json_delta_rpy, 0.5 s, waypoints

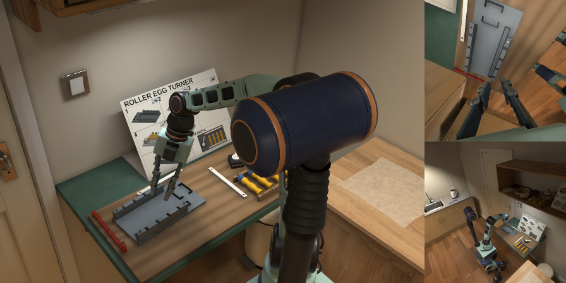R 441 116 173, 2 32 -95, -73 -64 -23, 30. Camera -390 561 1030, 64 -49 -59, -60 -80 1

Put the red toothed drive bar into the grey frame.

{"arm": {"position": {"x": -6.8, "y": 107.9, "z": -56.3}, "rotation": {"roll": -14.8, "pitch": -0.9, "yaw": 37.9}}}
